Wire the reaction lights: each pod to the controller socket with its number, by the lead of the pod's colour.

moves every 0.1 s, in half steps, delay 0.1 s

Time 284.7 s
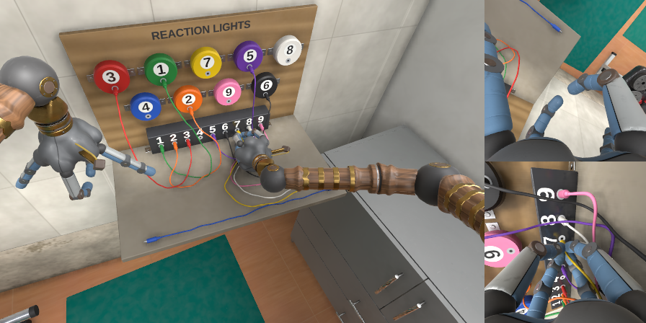C550 R506692442468533589441567454001t500489679i512499680m499510680r491500679e626643358 L414645355500600500516500401020t500520663i644500659m500481663r355500658e386591253

R498502508
R497500507502500499500
R496504505
R497508507
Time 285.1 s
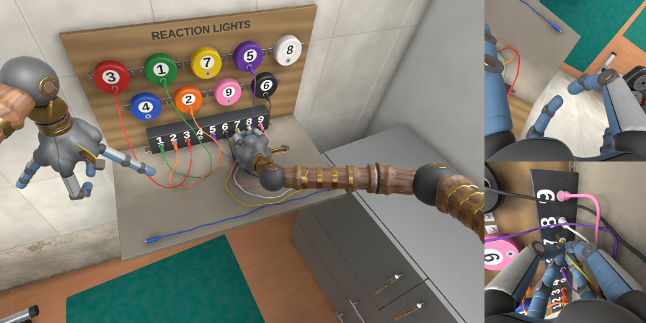C550 R506692444468532589441567455001t500489679i512499680m499510680r491500679e625643358 L414645355500600500516500401020t500520663i644500659m500481663r355500658e386591253

R499510505t500508496i486501492m501488493r511500494
R499508505i485501491m501486492r512500493
Rt500509495i484501491
hold
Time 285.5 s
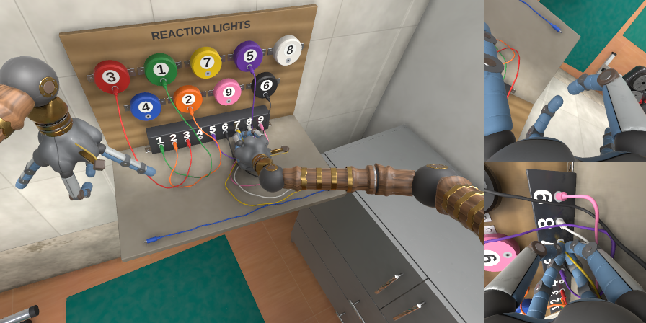C550 R506694444468532589441567455001t500489679i512499680m500510680r491500678e624644358 L414645355500600500516500401020t500520663i644500659m500481663r355500658e386591254

hold
R495502508
R495502512
R495502515
R495500519
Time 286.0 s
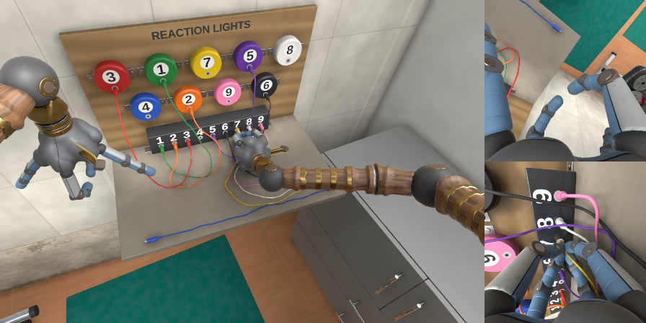C550 R506694444468532589441567455001t500489679i512499680m500510680r491500678e624644358 L414645355500600500516500401020t500520663i644500659m500481663r355500658e386591254

R495500519
R497502518
hold
hold
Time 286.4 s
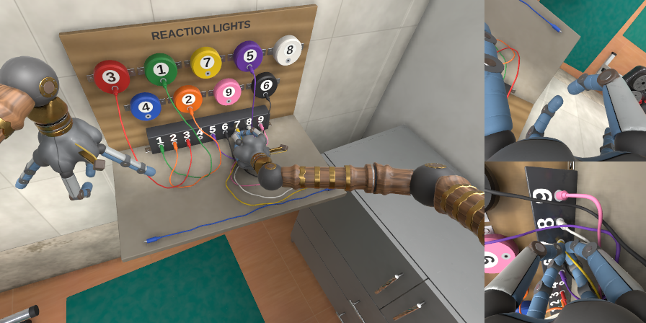C550 R505694446468532589441567455001t500489679i512499680m500510680r491500678e623644358 L414645355500600500516500401020t500520663i644500659m500481663r355500658e386591254

R499500510t500508496 L506514494500498500500
R499500505t500503497i490501493m500492494r505500495 L517530490500496500500
R497500502t500494499i502501497m500505498r494500499 L533552485500494500500
R497500499t500488500i511501498m500513499r486500500 L545572478500490500500
